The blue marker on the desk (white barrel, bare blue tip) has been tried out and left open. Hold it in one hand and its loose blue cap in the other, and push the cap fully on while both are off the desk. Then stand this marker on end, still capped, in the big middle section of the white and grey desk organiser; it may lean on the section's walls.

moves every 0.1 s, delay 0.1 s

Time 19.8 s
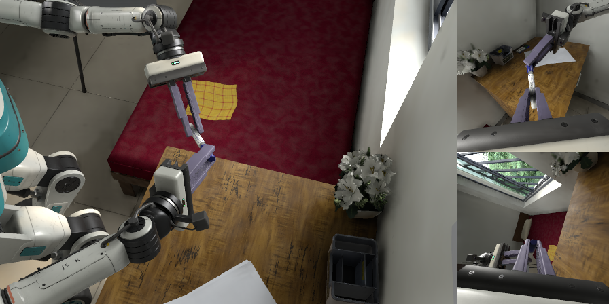C555 R491685377540531586503593464016e400653281 L481692395529558424408495461015e394672472

R504495486501512496500e479505496
R502495487502514495500
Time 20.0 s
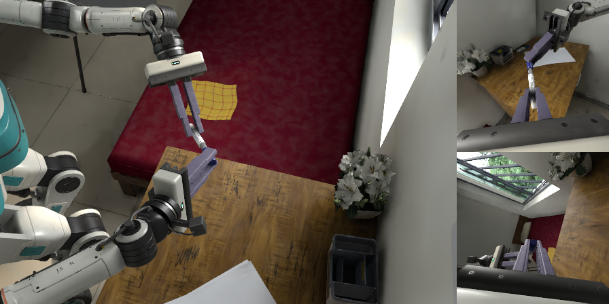C555 R492683374549530582503593465016e395654280 L481692395529558424408495461015e394672472

R501496490501513495500
R501497494501508496500
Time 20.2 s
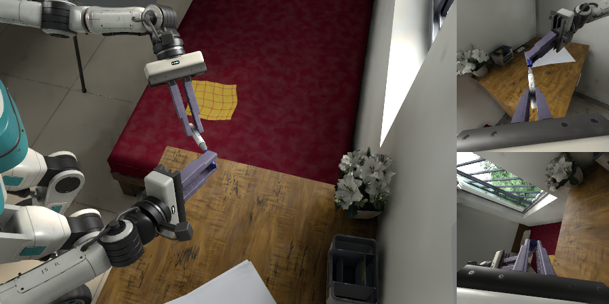C555 R492683372558527577503594465016e391654279 L481692395529558424408495461015e394672472

R500499498
R500500500500500500500
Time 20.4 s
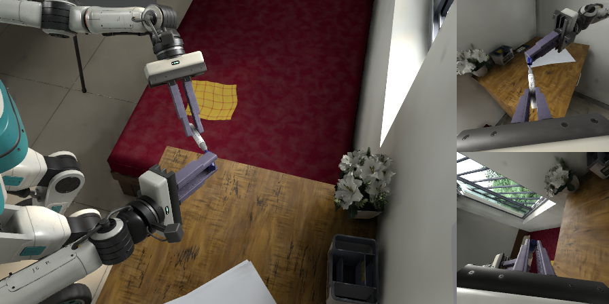C555 R492682371560525576504594466016e390654279 L481692395529558424408495461015e394672472

hold
hold
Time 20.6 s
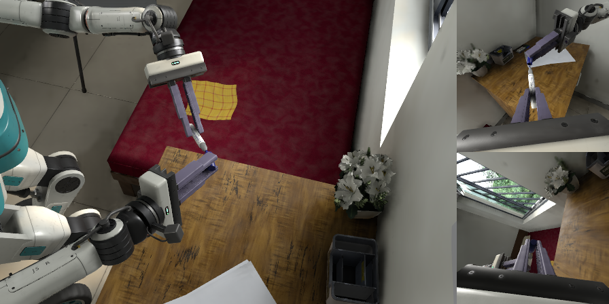C555 R492682371560526576504594465016e390654279 L481692395529558424408495461015e394672472

R498503505500501500500
R496505509
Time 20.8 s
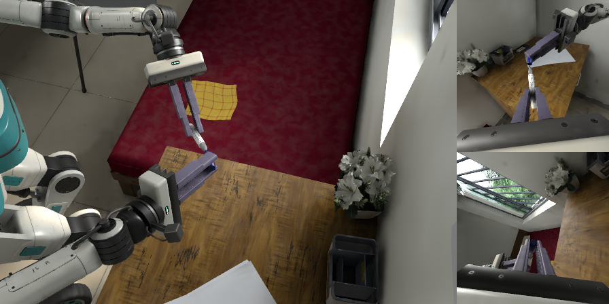C555 R492683372560526576503594465016e390653279 L481692395529558424408495461015e394672472

R494505511500501500500
R494504509
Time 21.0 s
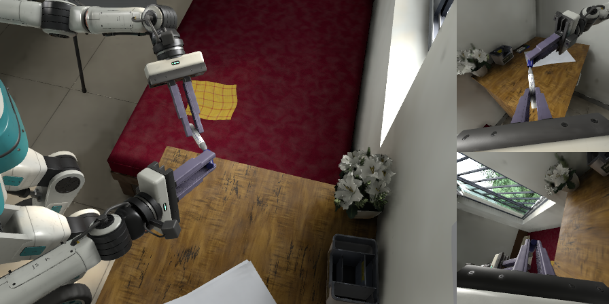C555 R491684374561526575503594465016e391653279 L481692395529558424408495461015e394672472

R495503508
R497502506
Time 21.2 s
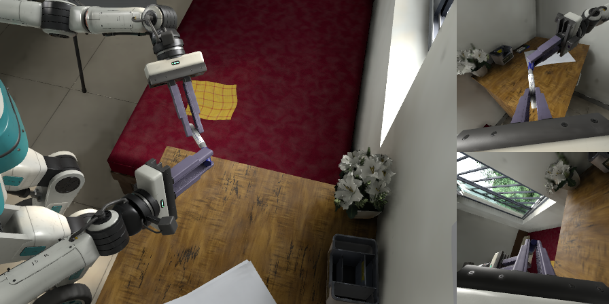C555 R490684376561526575503594466016e391652279 L481692395528558424408495461015e394672472

R500502504
R502501503500499500500
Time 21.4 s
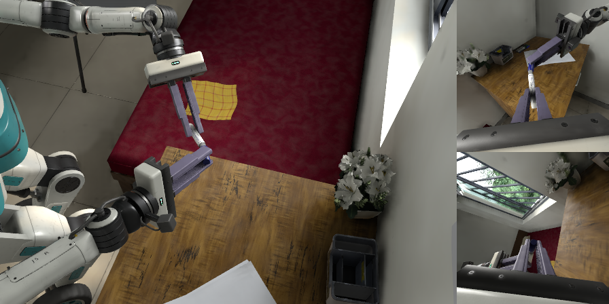C555 R490685377561525575503594466016e392652279 L481692395528559424408495461015e394672472

R503502504499495502500
R503502504499491503500
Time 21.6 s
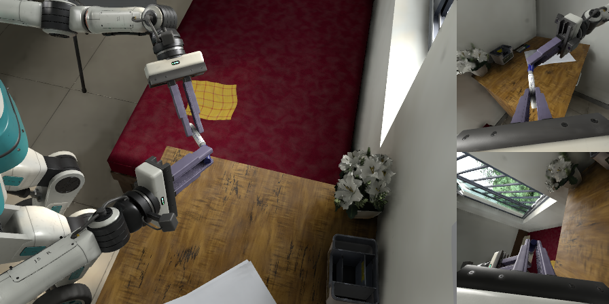C555 R490685378558526577503594465016e393652280 L481692395529559424408495461015e394672472

R502502504499487505500
R500502505499486505500
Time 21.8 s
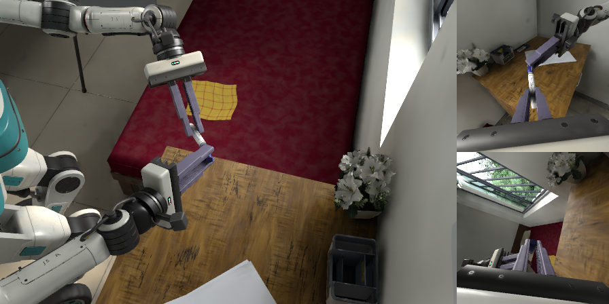C555 R490685379550529582503594465016e396654280 L481692395529558424408495460015e394672472

R499502505499491503500
R498502505499497501500
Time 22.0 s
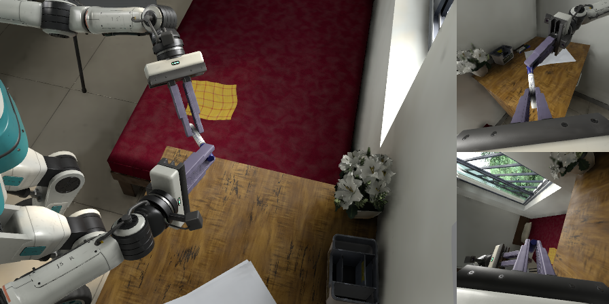C555 R490686380542531586504594465016e400654281 L481692395529558424408495461015e394672472

R498501503
hold
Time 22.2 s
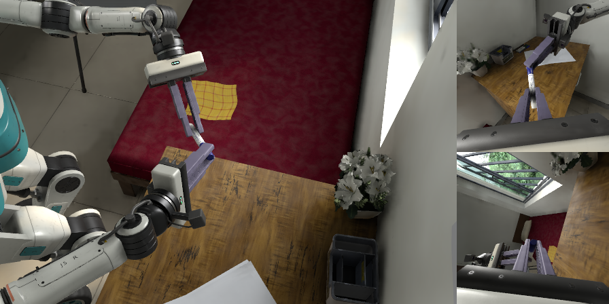C555 R490686380542531585504593464016e400653281 L481692395529558424408495461015e394672472

R499501502
hold
R499501503
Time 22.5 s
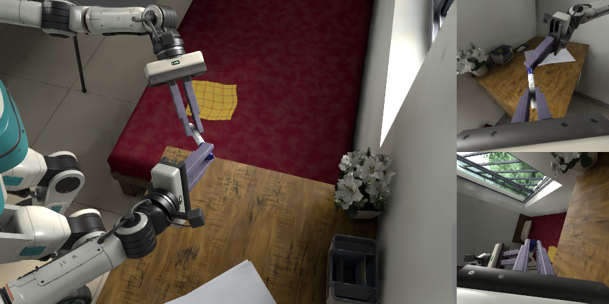C555 R490686380542531585504593464016e400653281 L481693395528559424408495461015e394672472

R496503509500498501500 L501499498498500499500
R492506516500497501500 L500498498496500498500
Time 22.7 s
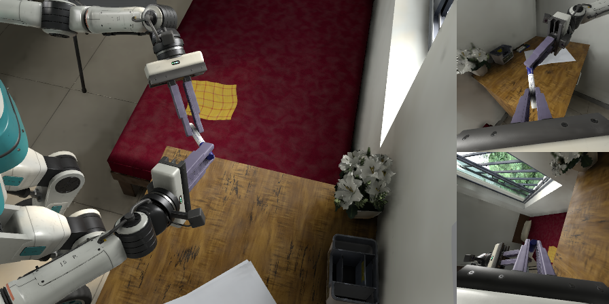C555 R490686381542531585504593464016e401653281 L481693396529558424408495461015e394672473

R489507520 L500497496496500498500
R487507521500496502500 L501494492496500498500
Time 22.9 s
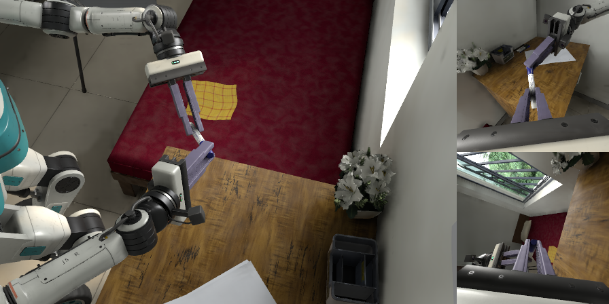C555 R490687383543531585504593464016e401653282 L481694398529557423408494461015e393674474

R487506519
R489505514500495502500
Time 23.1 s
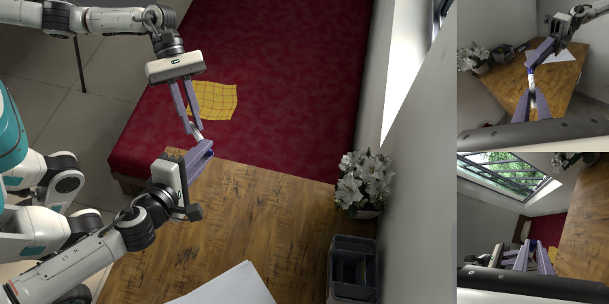C555 R489688384543531585503593464017e402653282 L481694398529557423408494461015e393674474

R496499501500497501500 L501493488498501499500
R501495490500498501500e495506499 L501493489500501500500
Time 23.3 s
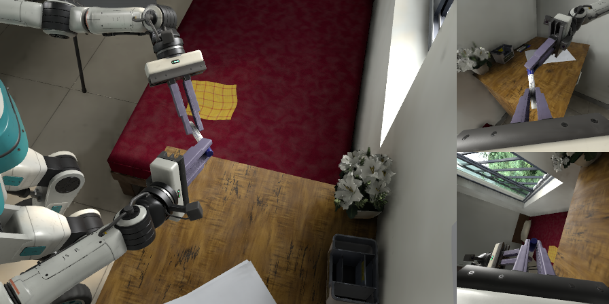C555 R489687384542531585503593464016e401653282 L481693397529557423408494461015e393674474

R503495488500499500500e495505499 L501495492
R504497490 L501499497501500500500
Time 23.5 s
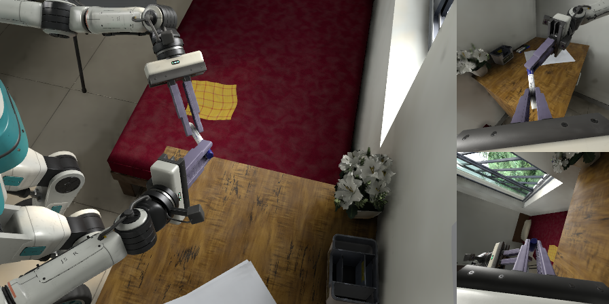C555 R489686381541531586504593464016e400654281 L481692395529558424408494461015e394672472

R504498494500501500500
hold
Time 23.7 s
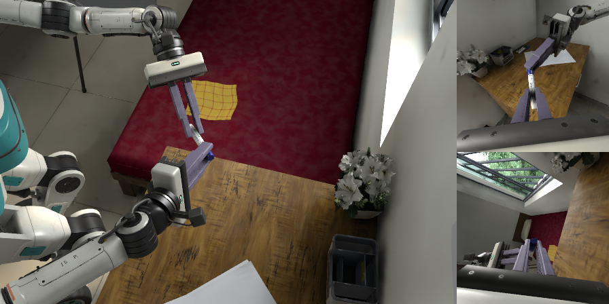C555 R490686381541531586503593464016e400654281 L481692394529558424408495461015e394672472

hold
R501499498 L500501502500500500521
R500500500500500500500 L499498502500500500529
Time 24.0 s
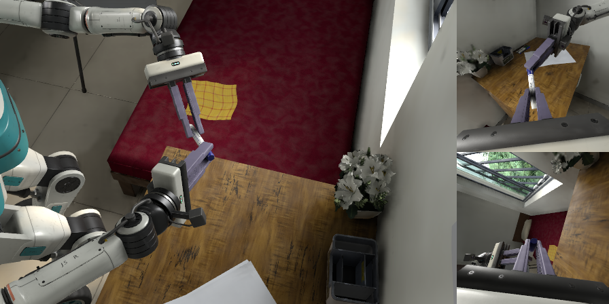C555 R490686381541531586503593464016e400654281 L482692394529558424408495461015e394672472

L496487511
R503500497499500500500 L493474522
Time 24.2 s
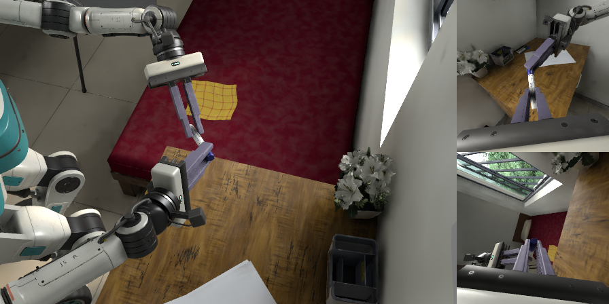C555 R489685381540531586503594465016e400654281 L481691395529558424408494461015e394672473

R520501481491503498500 L491466529
R535496471484504497500 L491470526
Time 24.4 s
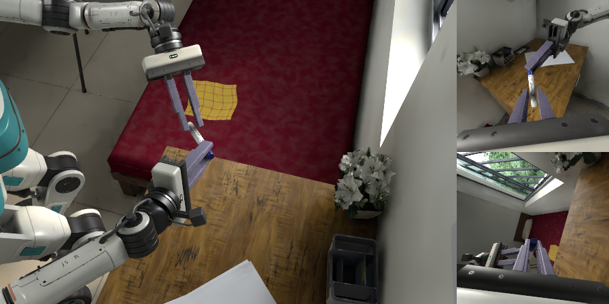C555 R491686379541532585504593463016e401653281 L479684400529558424408495461043e393670479

R543495465482505498500 L495482515
R544494463482506497500 L498494505
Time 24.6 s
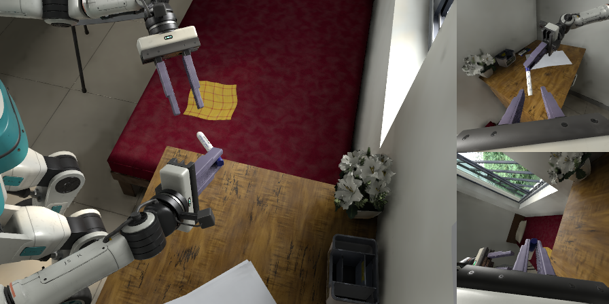C555 R500684372544542579504587451016e405649283 L478679405529558424408495461044e393668481

R544494463482506496500
R544494463481506497500
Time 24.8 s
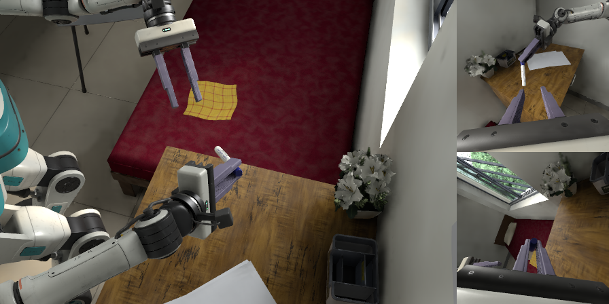C555 R509683364549551571504580440016e410648284 L477678406529558424408495461044e393668482

R544493463481506497500
R544493462481505496500
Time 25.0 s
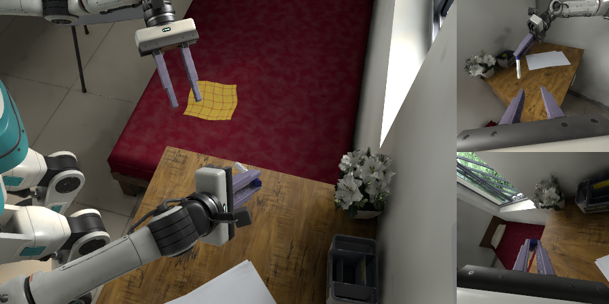C555 R519682356552560561503570429016e416647287 L477678406529558424408495461044e393669482

R544493462482505496500
R544493462482506497500
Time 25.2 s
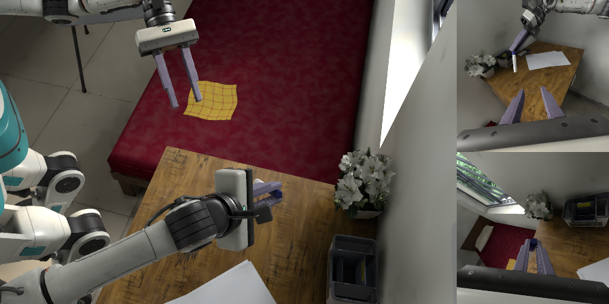C555 R528680348556566551502560420016e422646291 L477678406529558424408495461044e393669482

R544492462481506496500e529492521 Le500500500
R543491462481505496500
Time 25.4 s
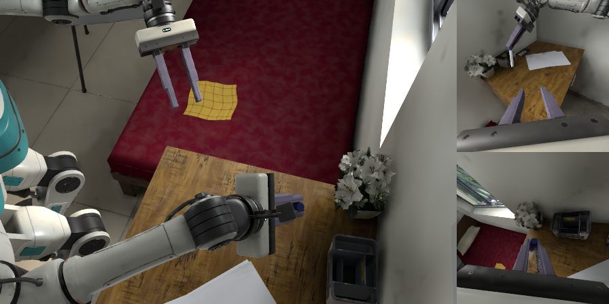C555 R538679340559571539500549413016e428645295 L477678406529558424408495461044e393669482

R544489462481505496500
R543492462481505496500
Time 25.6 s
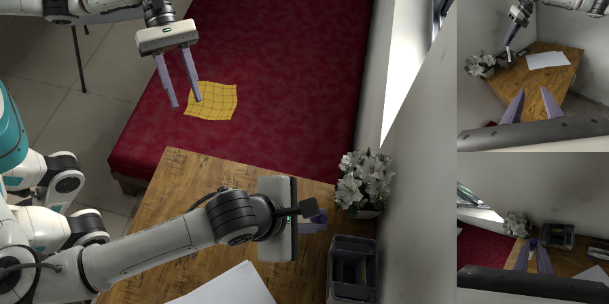C555 R547677332562574527498536407016e435643302 L477678406529558424408495461044e393669482

R543491463481505496500
R540490465482505496500
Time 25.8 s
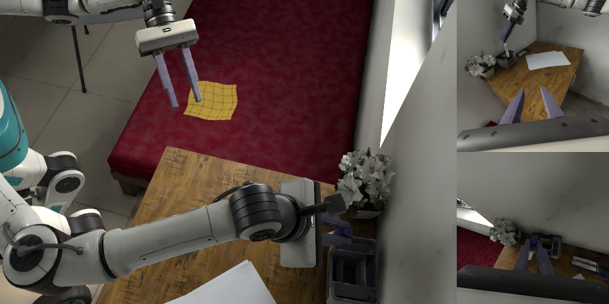C555 R556675324564575515495523403016e442640310 L477678406529558424408495461044e393669482

R527492477488503497500
R511496491494501498500
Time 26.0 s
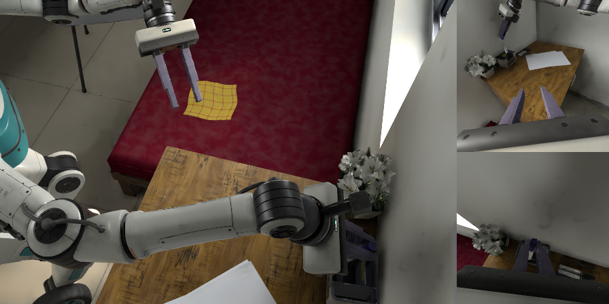C555 R564674317566575504492512401016e447638318 L477678406529558424408495461044e393669482

hold
R500499500500500499500
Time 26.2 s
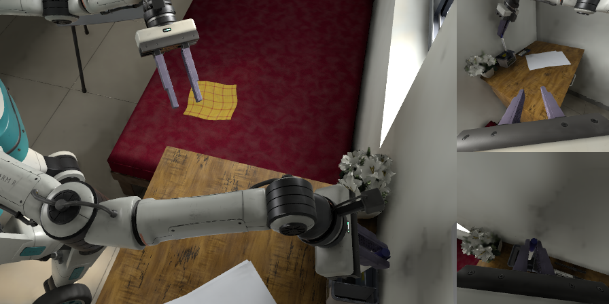C555 R565673316567575501492509401016e447638318 L477678406529558424408495461044e393668482

hold
hold
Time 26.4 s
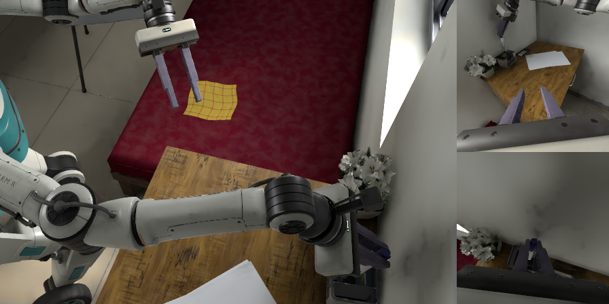C555 R565673316567574501492510401016e447638317 L477678406529558424408495461044e393668482

R501520500
R501540501
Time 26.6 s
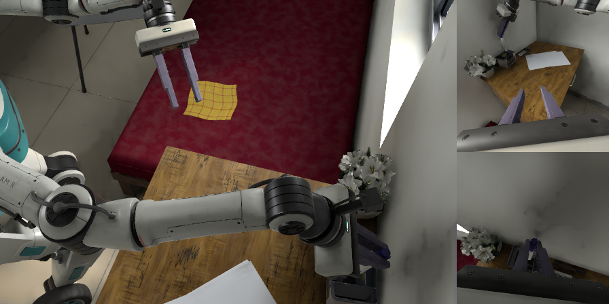C555 R566674316567574502492510401016e446639317 L477678406529558424408495461044e393668482

R501547500
R500543500
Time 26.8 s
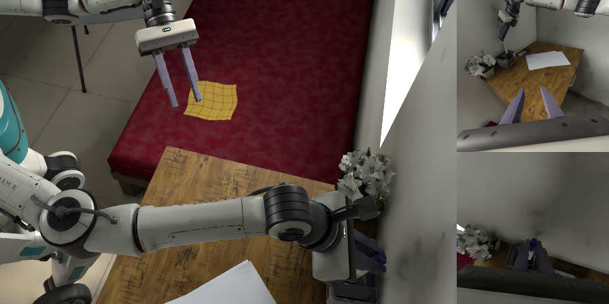C555 R566684316567574501492510401016e446644315 L477678405529558424408494461044e393668482

R500535500
R500526500
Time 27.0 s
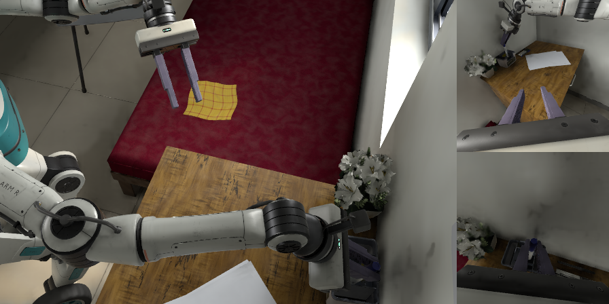C555 R566693316567574502492510401016e445647314 L477678406529558424408495461044e393668482

R500513499
hold
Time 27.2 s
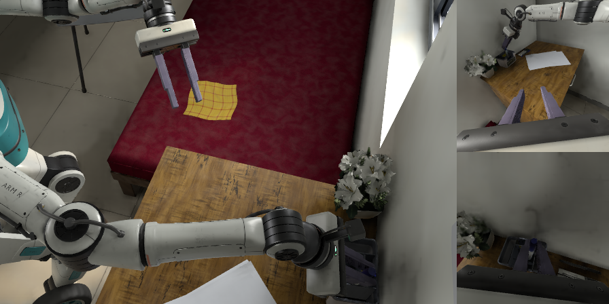C555 R566698316567574502492510401016e445648314 L477678405529558424408495461044e393668482

hold
R500500501
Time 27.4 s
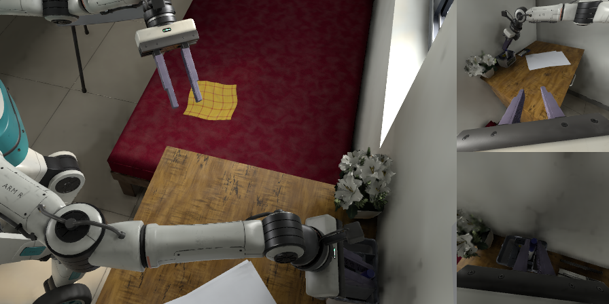C555 R566698316567574502492510401016e445648314 L477678406529558424408495461044e393668482

R500500500500500500518
R500500500
hold
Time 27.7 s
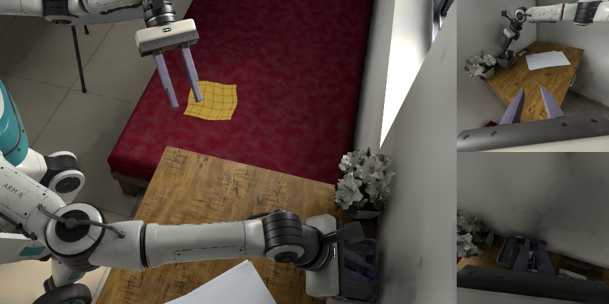C555 R566698316567574502492510401016e445648314 L477678406529558424408495461044e393668482

hold
hold
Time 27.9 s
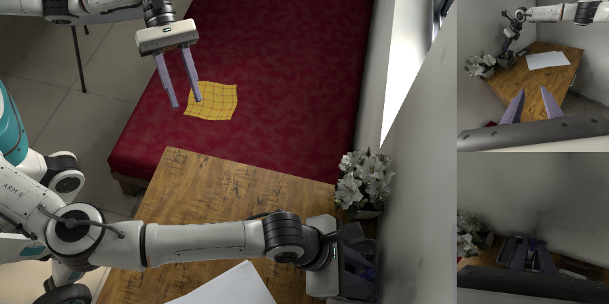C555 R566698316567574502492510401034e445648314 L477678406529558424408495461044e393668482

R495494500
R486484500500500500504
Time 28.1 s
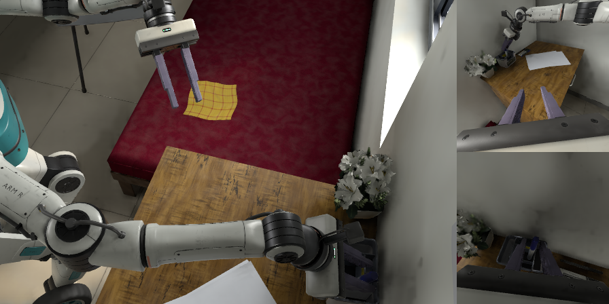C555 R566698316567574502492510401034e445647313 L477678406529558424408494461044e393668482

R480476499
R478472499500500500506
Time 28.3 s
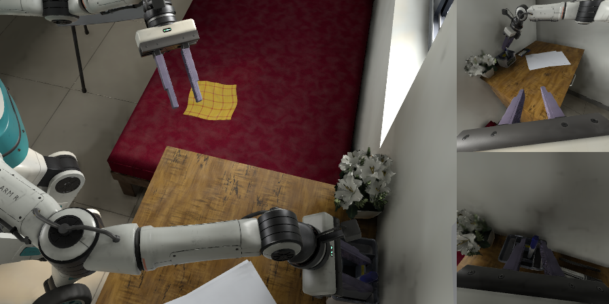C555 R562693316567574502492510401038e441646308 L477678406529558424408494461044e393668482

R478469500
R477466500
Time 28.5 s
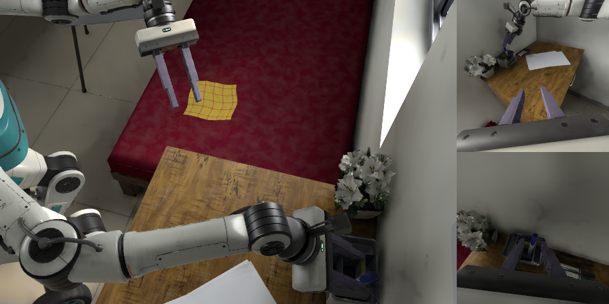C555 R557687315567574501492509401044e437645303 L477678406529558424408494461044e393668482

R483474500
R493489500
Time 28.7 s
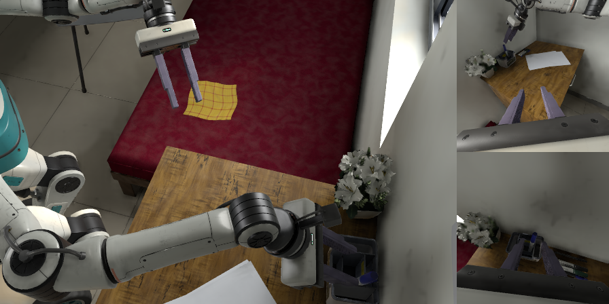C555 R552680315568574501492510401044e434644300 L477678406529558424408494461044e393668482

hold
hold
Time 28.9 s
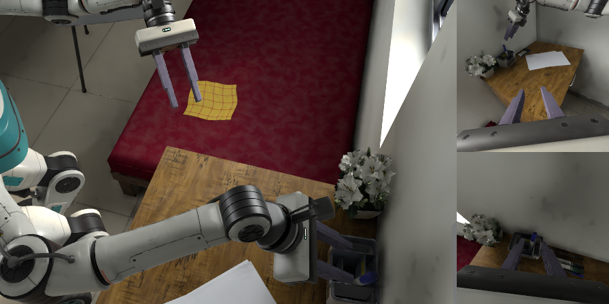C555 R552678315567574501492510401044e434644300 L477678406529558424408494461044e393668482

R500500500
hold
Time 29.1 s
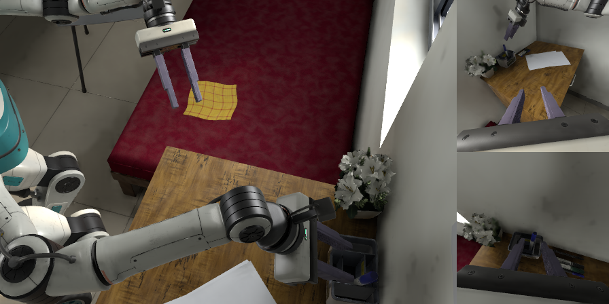C555 R552679315567574502492510401044e434644300 L477678405529558424408495461044e393668482

hold
hold
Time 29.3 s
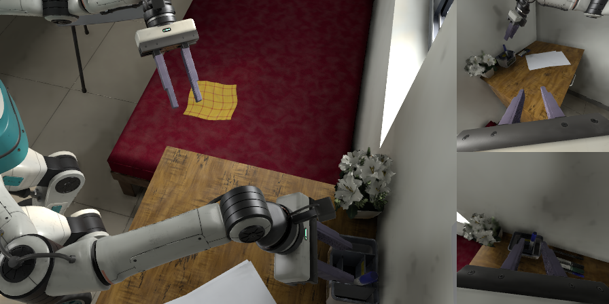C555 R552679315567574502492510401044e434644300 L477678406529558424408495461044e393668482

hold
hold
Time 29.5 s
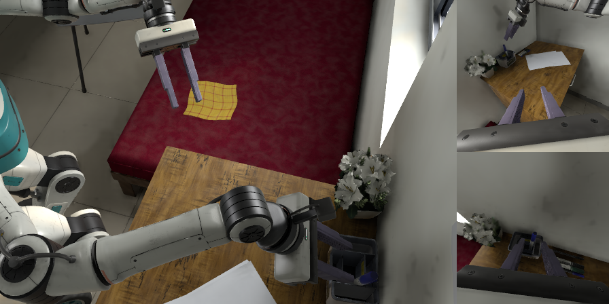C555 R552679315567574502492510401044e434644300 L477678406529558424408495461044e393668482

hold
hold
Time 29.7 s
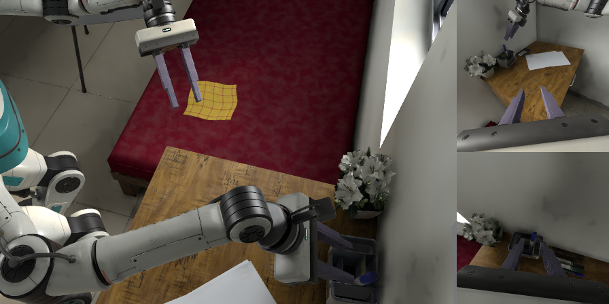C555 R552679315567574502492510401044e434644300 L477678406529558424408495461044e393668482

done
